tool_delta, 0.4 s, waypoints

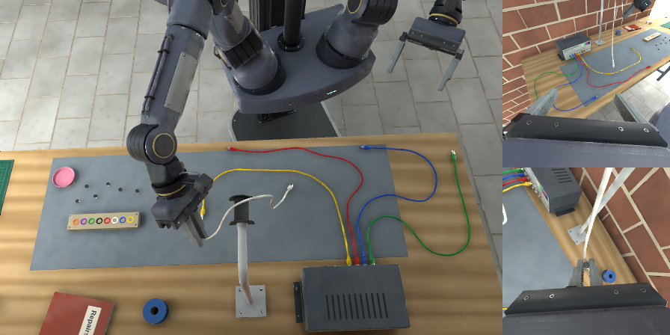R -132 759 194, 28 78 -55, -42 -42 -80, 10. L 360 730 565, -40 54 -74, -83 13 54, 110. Base. Camera 939, -3 91 42, 100 3 0

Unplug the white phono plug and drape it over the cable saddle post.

R469452573506509506490 L500500500 B500500500
